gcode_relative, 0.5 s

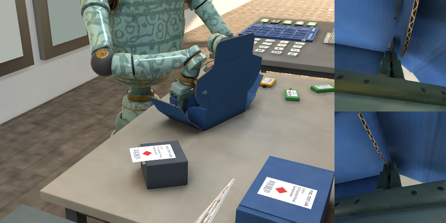R 438 -148 43, -23 -1 -97, 5 -100 0, 3. L 476 99 49, 45 1 -89, -3 100 0, 3. Base. Camera 1364 -1011 589, -70 60 -40, 65 76 0

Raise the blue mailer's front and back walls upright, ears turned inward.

T1 G91 G1 X3.4 Y0.4 Z-5.0 A0.0 B-0.3 C0.0 S17.6
T2 G91 G1 X-7.8 Y-0.4 Z-21.8 A0.0 B0.3 C0.1 S3.8
